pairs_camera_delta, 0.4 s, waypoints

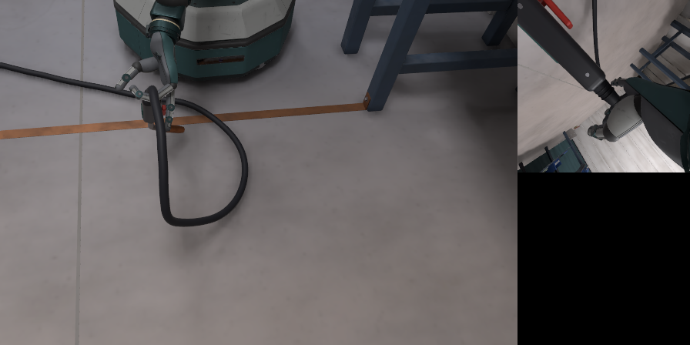R -252 -149 981, -70 65 -31, 66 75 7, 55, tips 15 16 124, 25 136 105, 5 37 107. Base. Camera 1102, 10 -57 -81

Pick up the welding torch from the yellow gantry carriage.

position x=+3 y=-1 z=-1 rotation rx=+0.2 ry=+0.5 rz=-0.3 grip=-1 thumb thumb_x=+0 thumb_y=+0 thumb_z=+0 index index_x=+0 index_y=+0 index_z=+0 middle middle_x=+0 middle_y=-2 middle_z=-1 | base forward=-1 left=+0 turn_left=+0.0
